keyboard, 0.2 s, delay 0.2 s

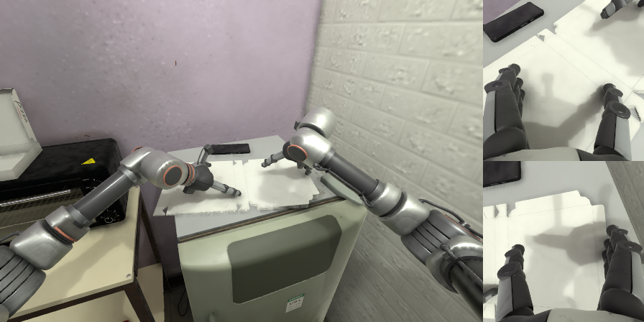R 154 404 635, -14 83 54, 99 11 9, 126, tips 0 -76 145, 23 74 147, 0 74 147, -23 74 147. L -72 430 577, 48 61 63, 74 11 -66, 126, tips 0 76 145, 23 -74 147, 0 -74 147, -23 -75 147. Base. Head -9 32. Camera 454, 0 52 85, 100 0 0

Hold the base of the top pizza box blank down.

-
